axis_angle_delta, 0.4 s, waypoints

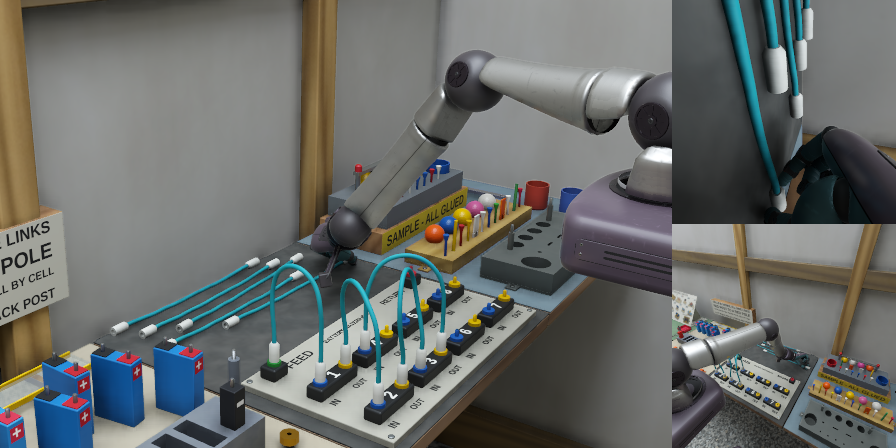R 707 -214 12, -2 -77 -64, 100 -3 0, 12, tips 15 27 124, 15 66 125, 7 43 74, -10 40 66, -21 39 60. Base. Camera -196 1218 714, 51 -79 -35, -83 -55 3

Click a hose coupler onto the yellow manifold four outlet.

position: 0.0 0.0 -0.2; rotation: 0.63 0.72 0.29 0.2; gripper: 0.3; thumb: 0.1 0.6 0.1; index: 0.1 -0.8 0.1; middle: 0.0 0.0 0.0; ring: 0.0 0.0 0.0; little: 0.0 0.0 0.0
base: 0.0 0.0 0.0
